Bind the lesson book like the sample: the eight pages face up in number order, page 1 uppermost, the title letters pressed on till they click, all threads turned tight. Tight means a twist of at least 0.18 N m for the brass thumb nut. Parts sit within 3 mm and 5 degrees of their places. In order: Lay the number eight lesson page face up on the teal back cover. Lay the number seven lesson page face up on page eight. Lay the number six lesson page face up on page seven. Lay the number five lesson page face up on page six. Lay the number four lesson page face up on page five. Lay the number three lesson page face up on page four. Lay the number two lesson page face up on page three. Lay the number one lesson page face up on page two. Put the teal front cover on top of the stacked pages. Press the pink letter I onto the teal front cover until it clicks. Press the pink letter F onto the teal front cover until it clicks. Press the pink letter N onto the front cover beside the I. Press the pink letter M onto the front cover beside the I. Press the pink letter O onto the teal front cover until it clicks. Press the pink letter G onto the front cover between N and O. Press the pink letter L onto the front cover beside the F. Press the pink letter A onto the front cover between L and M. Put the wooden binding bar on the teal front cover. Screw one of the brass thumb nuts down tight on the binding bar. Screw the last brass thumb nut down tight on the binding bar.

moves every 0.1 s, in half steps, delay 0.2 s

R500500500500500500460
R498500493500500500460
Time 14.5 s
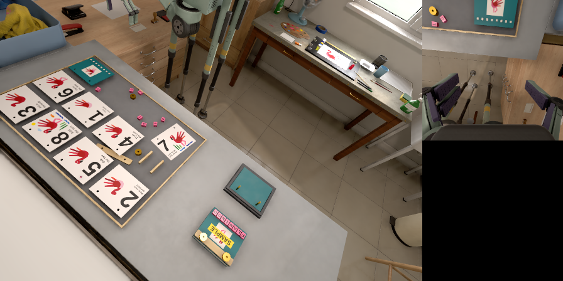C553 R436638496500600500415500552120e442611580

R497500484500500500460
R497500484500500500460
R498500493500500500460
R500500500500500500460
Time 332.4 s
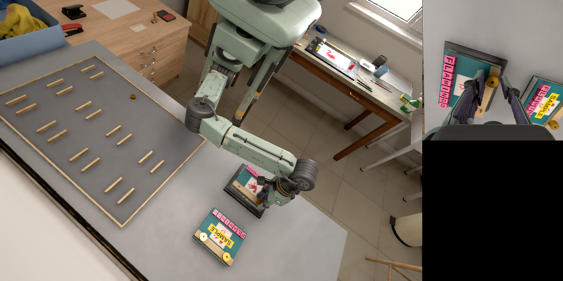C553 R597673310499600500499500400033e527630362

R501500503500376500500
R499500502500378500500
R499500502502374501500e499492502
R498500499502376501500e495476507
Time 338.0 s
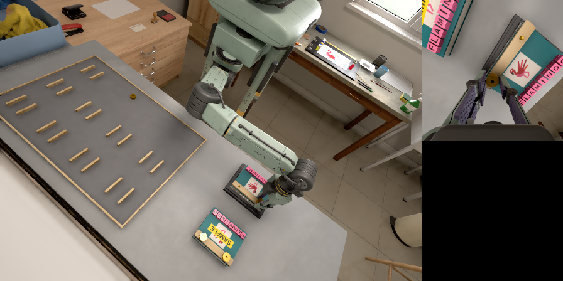C553 R597673310499600500487500599033e526618366

R501502498503374499500
R501500498502376501500e502516494
R503500499500376500500
R502500501500378500500e499512497
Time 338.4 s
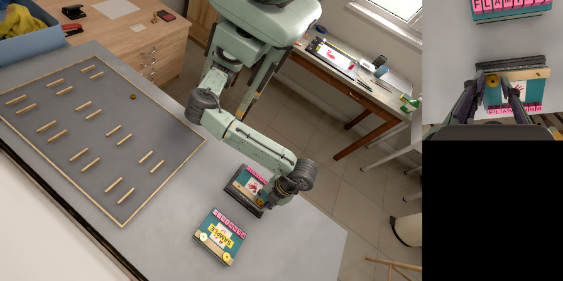C553 R597674310499600500409499542033e526622364

R502502501502376501500
R502500501502374501500e504514495
R502500501503376499500
R500500500501378498500e499512497
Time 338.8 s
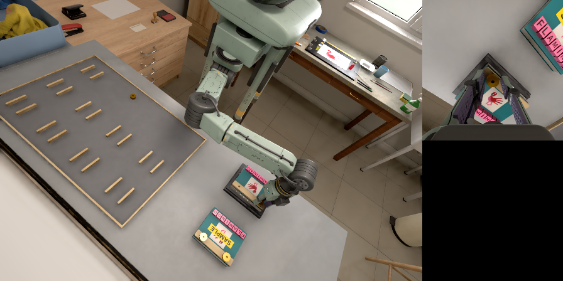C553 R597674310499600500406499466033e526626363

R502500501500376500500
R502500501500376500500e501508498
R502500501502378501500
R499500502502376501500
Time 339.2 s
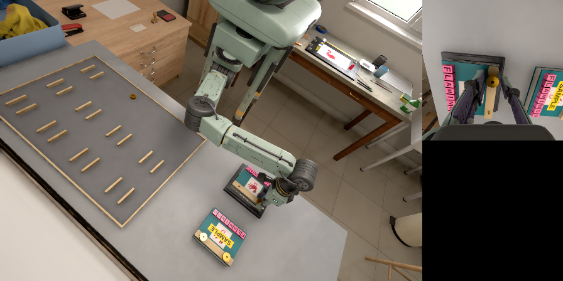C553 R597673310499600500466500406033e526629363

R499500502502376501500e498510499
R499500502501376498500
R499500502501378498500e496508501
R499502502500378500500e501504498
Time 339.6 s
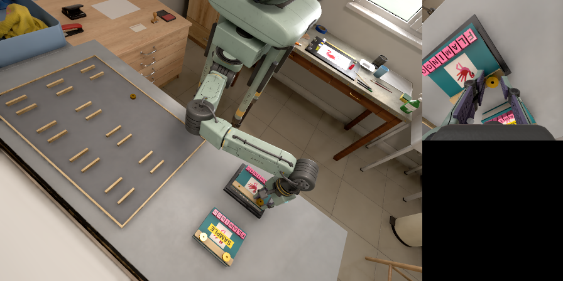C553 R597673310499600500553501415033e526631362

R500500500500374500500e499482504
R500500500502376501500e499484504
R498500499502378501495
R498500499503376499500e498510499
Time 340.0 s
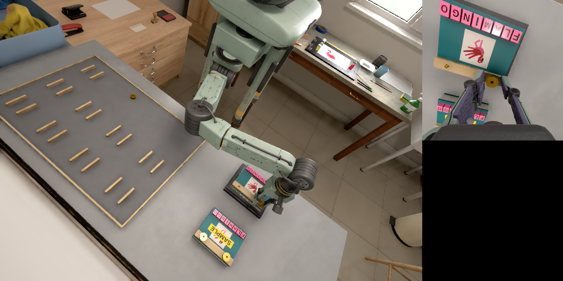C553 R597674310499600500599501487033e526630363

R498500499501386498500
R498500499500424500500
hold
hold
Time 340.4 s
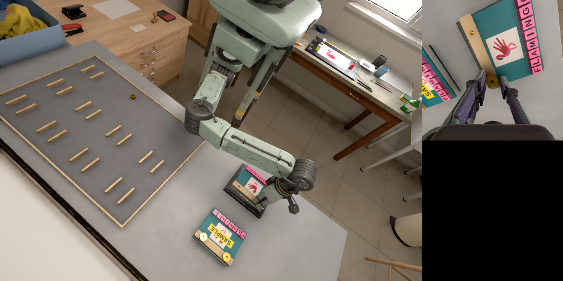C553 R597673310500600500577500564028e526632362

R500498500500500500500
hold
hold
R502500501500550500472e499492502
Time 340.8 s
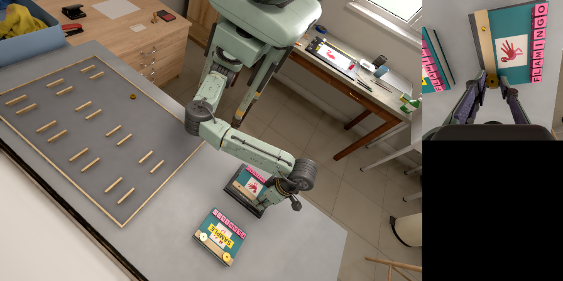C553 R597673310499600500573501569028e526632362

R502500501500600500500
R500500500498620499500e497488503
R501502503498616499500
R501502503500590500500e499490502
